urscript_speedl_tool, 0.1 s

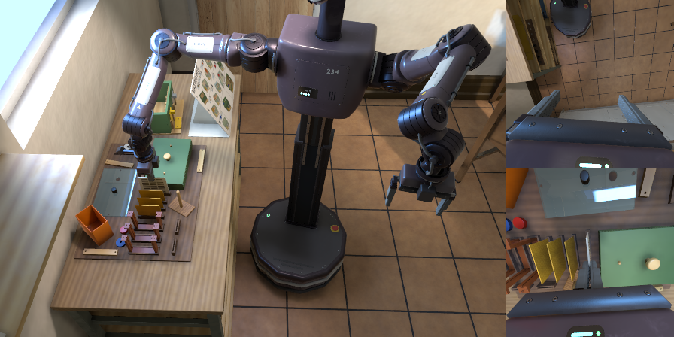R -398 1284 1008, 0 100 0, 3 0 100, 2. L 390 860 587, 0 100 0, 97 0 -24, 110. Base. Camera 2266, 0 77 63, 100 1 0

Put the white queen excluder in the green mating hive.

speedl(in_tool([-0.004, -0.003, -0.106, 0.00, 0.00, 0.00]), a=5) # right
rq_move(254) # right
speedl(in_tool([0.000, 0.000, 0.000, 0.00, 0.00, 0.00]), a=5) # left
rq_move(0) # left
set_base([0.000, 0.000, 0.00])
